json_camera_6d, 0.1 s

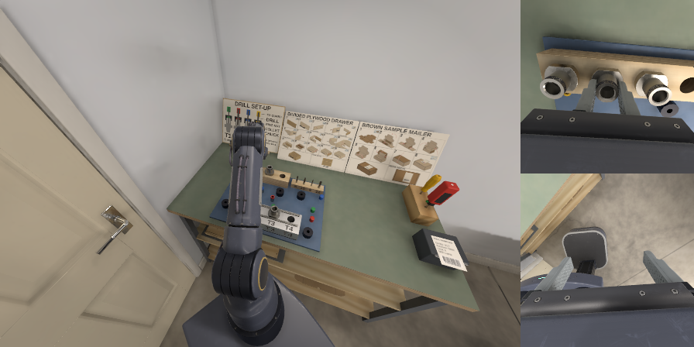R 503 323 243, 0 71 71, 59 57 -57, 110. L -20 -45 961, 0 71 71, 95 23 -23, 32. Base. Head 54 45. Camera 1598, 0 -71 -71
{"right": {"position": [0.503, 0.323, 0.243], "rotation": [0.804, -0.419, 0.421, 0.594, 0.569, -0.569], "gripper": 0.110}, "left": {"position": [-0.020, -0.045, 0.961], "rotation": [0.322, -0.667, 0.672, 0.947, 0.228, -0.227], "gripper": 0.032}, "base": [0.000, 0.000, 0.000], "head": [0.934, 0.784]}

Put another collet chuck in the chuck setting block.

{"right": {"position": [0.503, 0.322, 0.244], "rotation": [0.804, -0.419, 0.421, 0.594, 0.569, -0.569], "gripper": 0.110}, "left": {"position": [-0.020, -0.063, 0.944], "rotation": [0.321, -0.669, 0.670, 0.947, 0.230, -0.225], "gripper": 0.000}, "base": [0.000, 0.000, 0.000], "head": [0.932, 0.783]}
